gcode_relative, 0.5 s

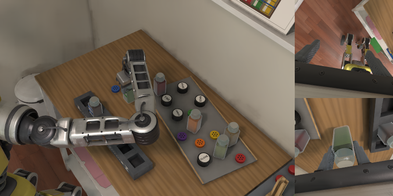R 431 -341 953, 17 22 -96, -80 60 -1, 43. L 348 249 1169, 0 0 -100, 0 -100 0, 110. Base. Camera -479 -719 1973, 64 21 -74, 31 -95 0

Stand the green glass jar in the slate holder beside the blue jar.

T1 G91 G1 X-108.0 Y47.5 Z-3.5 A-0.2 B0.0 C0.4 S33.3
